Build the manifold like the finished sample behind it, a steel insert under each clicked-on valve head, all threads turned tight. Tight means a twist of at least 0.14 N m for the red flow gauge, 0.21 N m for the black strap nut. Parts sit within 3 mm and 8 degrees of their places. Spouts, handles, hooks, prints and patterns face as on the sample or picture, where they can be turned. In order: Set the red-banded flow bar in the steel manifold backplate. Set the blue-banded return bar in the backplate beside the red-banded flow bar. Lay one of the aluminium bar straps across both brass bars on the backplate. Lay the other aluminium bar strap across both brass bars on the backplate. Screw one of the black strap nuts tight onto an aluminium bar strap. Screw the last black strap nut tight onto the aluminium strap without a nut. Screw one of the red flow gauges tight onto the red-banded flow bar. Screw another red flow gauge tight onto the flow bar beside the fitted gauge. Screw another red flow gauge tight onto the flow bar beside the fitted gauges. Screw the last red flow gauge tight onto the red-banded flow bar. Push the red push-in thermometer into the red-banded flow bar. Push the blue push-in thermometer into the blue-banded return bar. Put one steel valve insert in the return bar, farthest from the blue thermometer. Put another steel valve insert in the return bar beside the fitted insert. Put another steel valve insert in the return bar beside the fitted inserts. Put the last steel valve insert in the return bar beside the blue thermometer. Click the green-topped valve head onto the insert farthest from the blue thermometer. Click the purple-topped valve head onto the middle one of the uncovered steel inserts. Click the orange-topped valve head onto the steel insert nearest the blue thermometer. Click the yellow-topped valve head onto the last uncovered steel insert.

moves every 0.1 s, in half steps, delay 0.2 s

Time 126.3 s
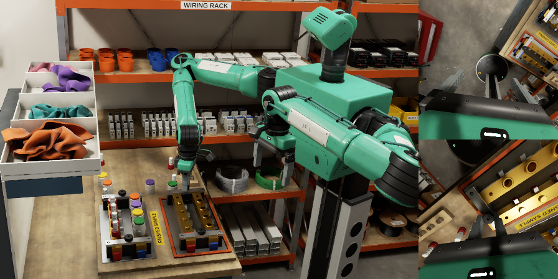C525 R491739643500600502462501408025e484649727 L551664542500600500444500583110e609621471

R502498498498606502500
R502498498498606502500e502506502
R502498498498606502500
R502498498498606502500
R502498498498606502500e502504502
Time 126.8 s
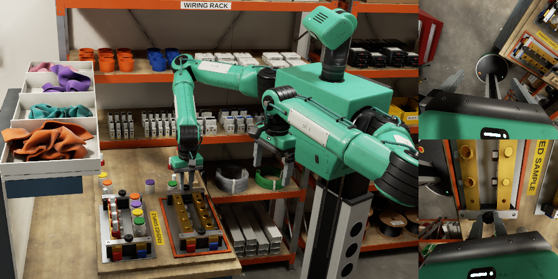C525 R491740643501600501402501480025e485651728 L551664542500600500444500583110e609622471

R502498498498606502500
R502498498498606502500
R502498498500606502500
R502498498500606502500e498502498
R502500498500606502500
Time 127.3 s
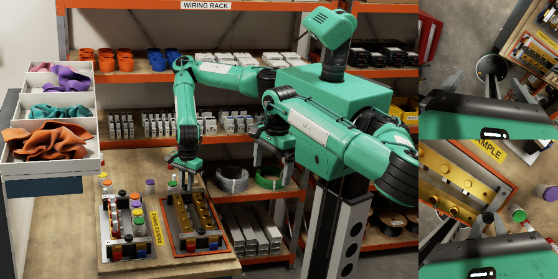C525 R491740643501600501429500570025e486652729 L551664542500600500444500583110e609622471

R504500499500606502500
R504500499500606502500
R504500499500606500500e500506502
R504500499498606500500
R504500499500606500500
